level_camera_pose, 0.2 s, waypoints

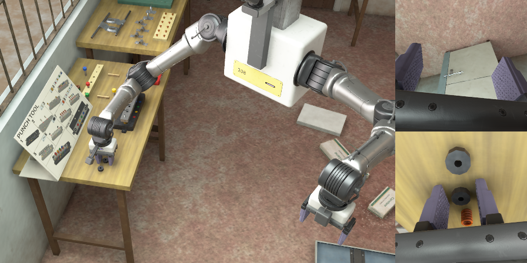R -329 1413 1285, 0 100 0, -99 0 17, 38. L 333 991 694, 0 100 0, 78 0 -62, 94. Base. Camera 1428, 2 70 72, 100 -2 0
R418853571500600500401500517038 L583748424500600500578500438094 B500500500

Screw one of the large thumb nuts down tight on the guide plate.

R418853571500600500401500517000
